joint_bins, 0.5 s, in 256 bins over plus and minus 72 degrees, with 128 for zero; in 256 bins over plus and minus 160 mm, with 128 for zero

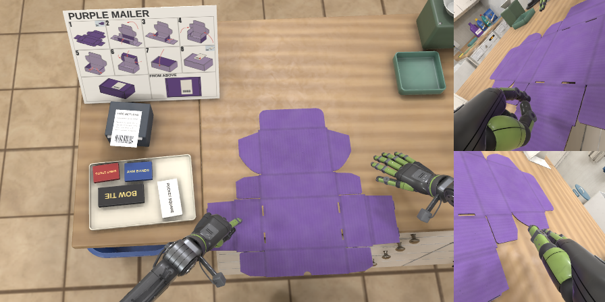R joints 46 59 -45 106 72 -64 -1, 493 -251 950, -1 0 -100, 79 61 -1, 30, tips 56 104 75, 27 144 97, 4 153 102, -18 144 98, -40 123 85. L joints 59 86 -78 128 74 -31 4, 384 254 940, 10 -10 -99, -74 66 -14, 0, tips 33 -78 94, 29 -110 121, 6 -40 64, -10 -38 59, -22 -38 55. Torso joints 453. Base. Camera 100 256 2286, 37 -2 -93, -4 -100 0

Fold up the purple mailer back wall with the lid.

143 114 127 90 151 111 74 78 128 128 128 128 128 128 128 128 128 128 128 128 128 128 128 124 129 127 135 160 130 77 0 128 128 128 128 128 128 128 128 128 128 128 128 128 128 128 128 128 128 128
